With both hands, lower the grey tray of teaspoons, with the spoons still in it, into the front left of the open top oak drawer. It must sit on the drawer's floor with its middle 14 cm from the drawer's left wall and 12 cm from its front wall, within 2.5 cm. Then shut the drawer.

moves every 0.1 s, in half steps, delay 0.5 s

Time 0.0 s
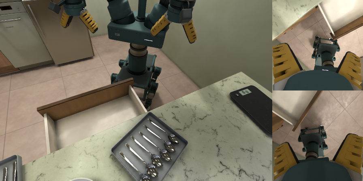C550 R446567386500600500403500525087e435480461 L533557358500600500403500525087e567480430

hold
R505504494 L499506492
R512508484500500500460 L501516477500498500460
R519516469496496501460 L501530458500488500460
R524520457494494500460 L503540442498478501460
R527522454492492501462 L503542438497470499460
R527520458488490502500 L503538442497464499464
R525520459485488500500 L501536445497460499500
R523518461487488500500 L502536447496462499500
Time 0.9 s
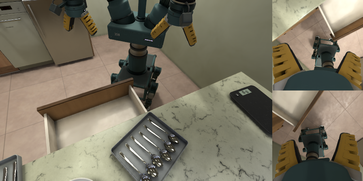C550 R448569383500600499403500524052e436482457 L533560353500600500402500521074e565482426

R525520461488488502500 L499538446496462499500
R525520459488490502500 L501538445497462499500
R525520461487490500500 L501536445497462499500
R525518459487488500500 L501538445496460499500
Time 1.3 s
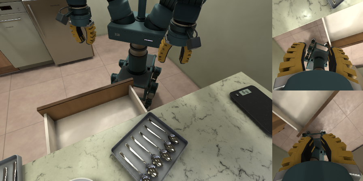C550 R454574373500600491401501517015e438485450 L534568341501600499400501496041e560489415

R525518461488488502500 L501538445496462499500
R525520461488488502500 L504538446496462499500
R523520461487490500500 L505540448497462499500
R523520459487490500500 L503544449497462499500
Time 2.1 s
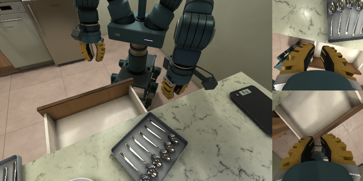C550 R464582356501597474400501500015e443492439 L535585317504600496418501443016e549509398

R512510479 L502532493
R505502494
hold
hold
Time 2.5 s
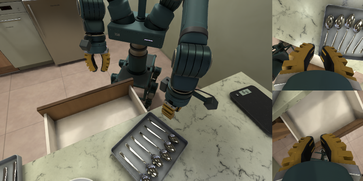C550 R470587346503594467400500492015e447497432 L535597307505600496431501427016e546526390

L499504498
L499514498
L501526497
L501538496
L501542496
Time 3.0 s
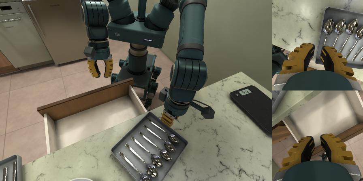C550 R472588344503594466400500492015e448499429 L536601306505600496432500427016e546529388

L501536497
L502528499
L502522499
L502518499
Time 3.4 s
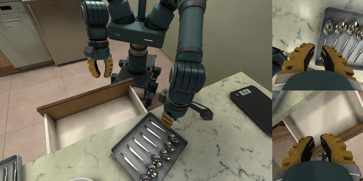C550 R472588344503594466400500492015e448499429 L536605306505600496432500427016e545532387

hold
L500502500
L500500500500500500484
hold
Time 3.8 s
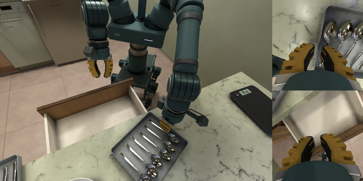C550 R472588344503594466400500492015e448499429 L536612305505600496432500427016e545536386

L500500500
hold
hold
hold
